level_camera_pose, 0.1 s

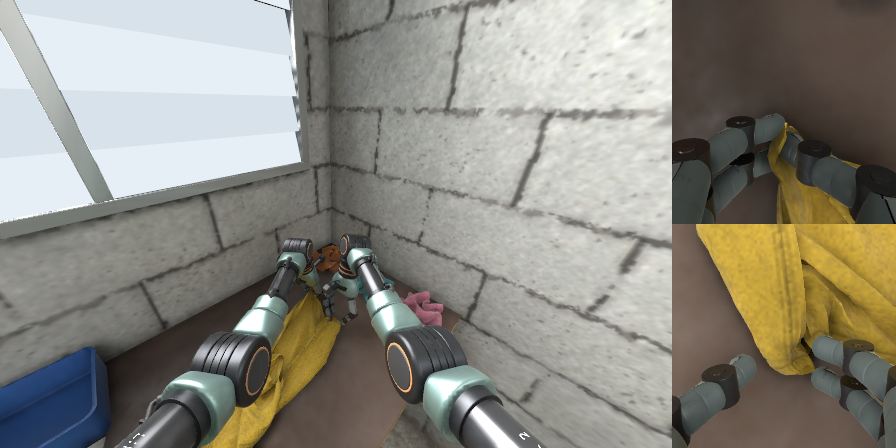R 3 571 473, -21 96 -18, -71 -2 71, 36, tips 0 -27 145, 12 26 147, -12 26 146. L -80 586 593, 11 95 30, 71 14 -69, 0, tips 0 3 142, 12 -7 145, -12 -7 144. Base. Head 0 28. Camera 621, 0 47 88, 100 0 0
R501643368479596482429498571036t500500500i500500500m500500500 L480647398511595530571514431000t500500500i500500500m500500500 B500500500 E500500

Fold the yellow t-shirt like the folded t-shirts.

R502647369480597485430496571027t500504500i500497499m500498499 Lt500479486i500520489m500518491 E500501
